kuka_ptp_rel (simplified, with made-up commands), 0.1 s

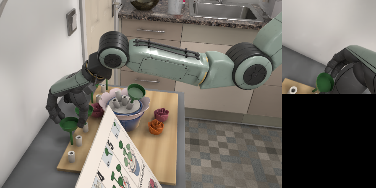R joints -26 35 69 -17 -69 28, 750 285 106, 2 0 -100, 100 0 2, 49, tips 20 21 148, 31 89 150, 8 89 149, -13 49 74. Torso joints 788. Camera 359 838 603, 27 -81 -52, -94 -34 5

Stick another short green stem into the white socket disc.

PTP_REL {A1 0.00, A2 0.26, A3 1.51, A4 0.17, A5 -1.68, A6 -0.53}
GRIP(40.4)
